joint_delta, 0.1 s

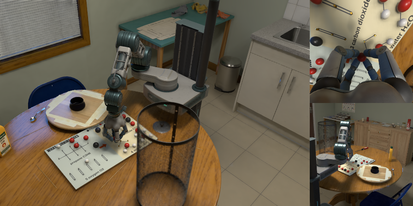R joints 67 -93 41 99 0 39 -34, 495 29 70, 1 0 -100, 49 87 1, 21, tips 0 -21 156, 22 0 157, 0 19 156, -19 0 156. Torso joints 596. Base. Camera 1195 874 1135, -61 -51 -60, -67 74 5

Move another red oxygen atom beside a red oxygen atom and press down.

R521461477556501470483485t500516492i474500486m501474486r524500487 B500500500
